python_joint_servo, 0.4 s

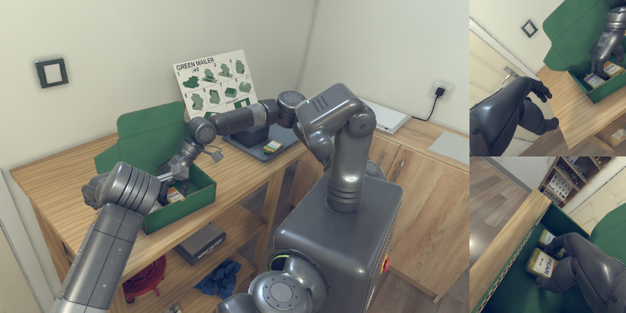R joints 111 29 -101 95 110 -46 -17, 508 11 882, 1 2 -100, 22 98 2, 46, tips 14 14 124, 24 75 125, 7 75 125, -10 43 56, -22 42 51. L joints 98 70 -51 130 79 -84 44, 441 243 1041, 21 -5 -98, -94 25 -21, 42, tips 15 -19 125, 23 -75 125, 6 -75 125, -10 -40 66, -22 -39 60. Torso joints 181. Base. Camera -9 509 1531, 44 -70 -56, -81 -58 9
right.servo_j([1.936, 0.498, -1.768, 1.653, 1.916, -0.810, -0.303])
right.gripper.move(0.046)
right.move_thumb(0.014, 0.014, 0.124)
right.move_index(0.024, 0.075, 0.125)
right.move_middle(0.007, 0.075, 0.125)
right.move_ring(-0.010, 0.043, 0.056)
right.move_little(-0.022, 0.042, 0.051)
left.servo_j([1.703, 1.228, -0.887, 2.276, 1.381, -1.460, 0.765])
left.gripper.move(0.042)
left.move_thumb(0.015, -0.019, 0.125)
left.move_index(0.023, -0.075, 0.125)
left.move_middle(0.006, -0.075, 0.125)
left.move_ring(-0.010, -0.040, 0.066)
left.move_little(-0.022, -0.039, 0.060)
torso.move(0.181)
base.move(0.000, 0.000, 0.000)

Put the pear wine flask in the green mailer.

right.servo_j([1.937, 0.486, -1.774, 1.644, 1.914, -0.824, -0.299])
right.gripper.move(0.051)
right.move_thumb(0.015, 0.011, 0.124)
right.move_index(0.023, 0.078, 0.125)
right.move_middle(0.006, 0.078, 0.125)
right.move_ring(-0.010, 0.041, 0.056)
left.servo_j([1.702, 1.227, -0.888, 2.274, 1.380, -1.459, 0.764])
left.move_little(-0.021, -0.039, 0.060)
